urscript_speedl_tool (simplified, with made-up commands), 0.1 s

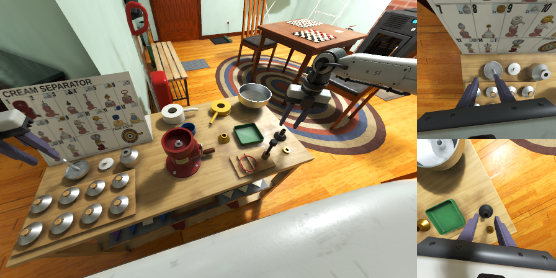R 351 436 431, 0 100 1, 95 0 -32, 46. L -543 397 236, 0 100 0, 89 0 45, 47. Base. Head -15 52. Camera 519, 0 78 62, 100 0 0

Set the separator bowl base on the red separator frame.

right: speedl(in_tool([0.000, 0.000, 0.000, 0.00, 0.00, 0.00]), a=5)
right: rq_move(163)
left: speedl(in_tool([0.001, 0.034, -0.015, 0.00, 0.00, 0.00]), a=5)
left: rq_move(162)
set_base([0.000, 0.000, 0.00])
set_head([0.00, 0.00])
